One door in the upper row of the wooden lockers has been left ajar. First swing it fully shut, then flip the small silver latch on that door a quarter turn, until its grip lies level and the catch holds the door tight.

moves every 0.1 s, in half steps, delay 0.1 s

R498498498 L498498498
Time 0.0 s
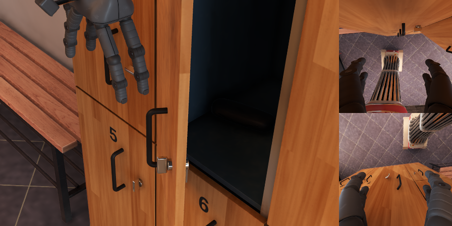C537 R481608423500600500441500581126t518426647i518574647m482574647r482426647e441549351 L451619503500600500559500419126t518574647i518426647m482426647r482574647e383565549

R498498500e506510498
Re516526493
Re522536491 L500496500
Re522538491
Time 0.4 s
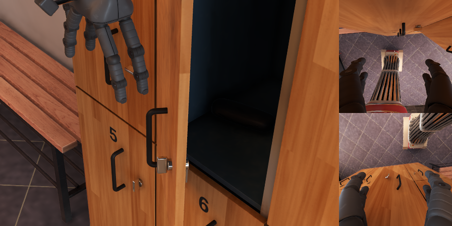C537 R481608423500600500441500581126t518426647i518574647m482574647r482426647e442551350 L451619503500600500559500419126t518574647i518426647m482426647r482574647e383565549

Re522538493
R498500498t500502500i500498500m500498500r500502500e518536491
R498508496504500494500t500505500i500495500m500495500r500505500e509536483
R496522496509498489500t500509500i500492500m500492500r500508500
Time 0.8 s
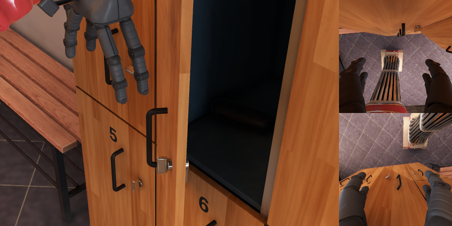C537 R481608423501600500441500581126t518427647i518573647m482573647r482427647e446559349 L451618503500600500559500419126t518574647i518426647m482426647r482574647e383565549

R494538496513496483500t500510500i500490500m500490500r500510500
R492552496517496481500t500510500i500489500m500489500r500511500
R492564498519496479500t500508500i500489500m500489500r500511500
R494572498521496475500t500506500i500489500m500489500r500511500
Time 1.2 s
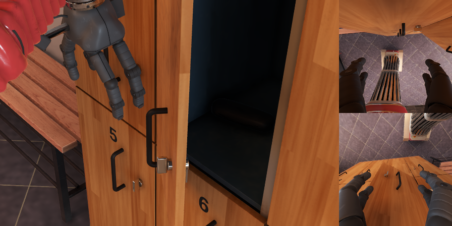C537 R480618422513599510439499579105t518439647i518560647m482560647r482440647e446572341 L451618503500600500559500419126t518574647i518426647m482426647r482574647e383565549

R498574500523494473500t500505500i500489500m500489500r500511500e492682472
R504570500523494475500t500505500i500489500m500489500r500511500e477684485
R512572497523496473500t500507500i500489500m500489500r500511500e453676489
R522566499523496473500t500508500i500489500m500489500r500511500
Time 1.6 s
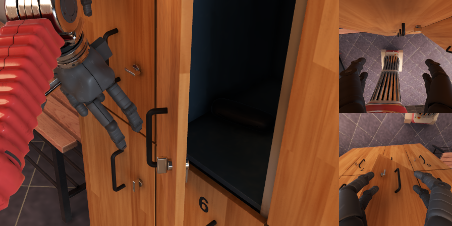C537 R481633423530592527435499576085t518446647i518547647m482547647r482453647e444607335 L451619503500600500559500419126t518574647i518426647m482426647r482574647e383565549

R532558498521496475500t500509500i500489500m500489500r500511500
R542546498521496475500t500509500i500488500m500488500r500512500e435616514
R550534499521498475500t500509500i500488500m500488500r500512500
R550524499521498475500t500508500i500488500m500488500r500512500
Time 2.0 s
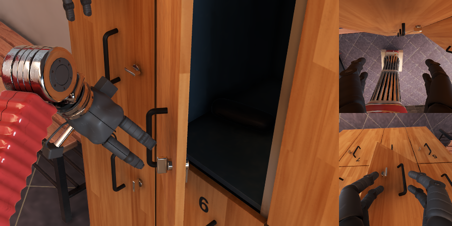C537 R489645423545579542433499574061t518457647i518535647m482535647r482465647e431636335 L451619503500600500559500419126t518574647i518426647m482426647r482574647e383565549

R550516497519500475500t500509500i500495500m500495500r500505500
R552516497521500477500t500510500i500495500m500495500r500505500
R556518501523500477500t500511500
R560518505523500475500t500503499i500493498m500493498r500505499
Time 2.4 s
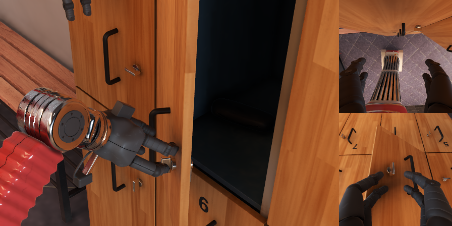C537 R500649423557563553432500574042t518468647i518526647m482526647r482475647e420650339 L451618503500600500559500419126t518574647i518426647m482426647r482574647e383565549

R563518509523502473500t500510497i500484495m500484495r500515495
R561518511523502475500t500503500i500501500m500501500r500498500e478538529
R559518513523500475500i500504501m500504501
R559518517523500475500r500488503
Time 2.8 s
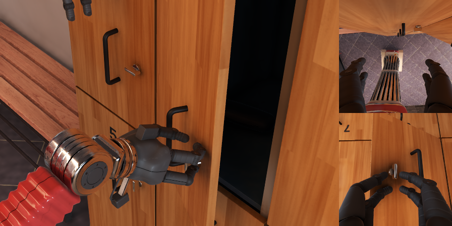C537 R514653426567543561433500574026t518476646i518518645m482518645r482484644e414659345 L451618503500600500559500419126t518574647i518426647m482426647r482574647e383565549

R561518521525500477500i500504501m500504501r500490503
R561516525523500477500r500493502
R560516527521500477500e526508527
R558516531519500479500e537498518
